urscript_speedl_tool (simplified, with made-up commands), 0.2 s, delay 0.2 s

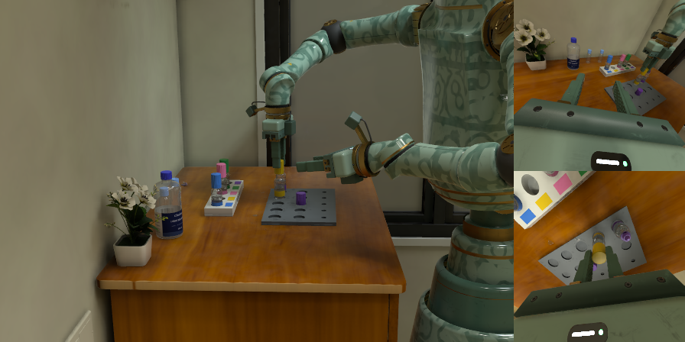R 50 411 1685, 1 100 0, 39 -1 92, 23. L 107 329 1326, -76 20 62, 64 0 77, 52. Base. Camera 520, -1 25 97, 100 2 0

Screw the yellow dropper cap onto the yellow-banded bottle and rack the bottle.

right: speedl(in_tool([0.003, -0.003, 0.032, 0.00, 0.00, 0.00]), a=5)
right: rq_move(223)
left: speedl(in_tool([0.000, 0.000, 0.000, 0.00, 0.00, 0.00]), a=5)
left: rq_move(134)
set_base([0.000, 0.000, 0.00])
